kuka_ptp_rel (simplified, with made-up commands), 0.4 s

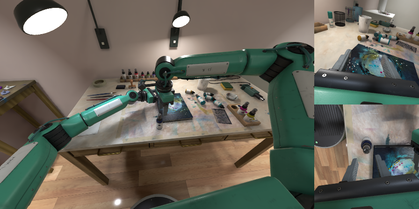R joints 112 36 -102 114 -73 84 158, 498 -117 138, 0 0 -100, 99 12 0, 42. L joints 70 17 -78 79 120 -19 128, 698 -163 91, 26 -95 -18, -96 -27 0, 72. Torso joints 477. Base. Camera 139 -16 496, 74 -15 -66, -20 -98 0

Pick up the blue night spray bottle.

R: PTP_REL {A1 -0.23, A2 -1.62, A3 0.27, A4 -0.70, A5 0.08, A6 -0.17, A7 0.92}
L: PTP_REL {A1 -0.05, A2 0.04, A3 0.06, A4 0.02, A5 0.03, A6 -0.03, A7 -0.06}
